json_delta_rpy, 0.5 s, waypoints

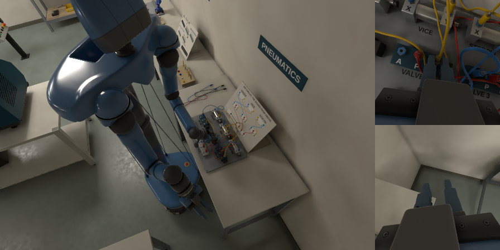R 504 -372 1217, 72 -26 -65, -34 -94 0, 26. L 345 186 870, 41 50 -76, 78 -63 0, 12. Base. Camera 587 -537 2134, -30 49 -82, 91 39 -10

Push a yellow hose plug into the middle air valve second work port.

{"right": {"position": {"x": 0.4, "y": 0.2, "z": -0.3}}, "left": {"position": {"x": -0.4, "y": 0.4, "z": -13.3}, "rotation": {"roll": -0.1, "pitch": 0.2, "yaw": -0.1}, "grip": 0.00}}
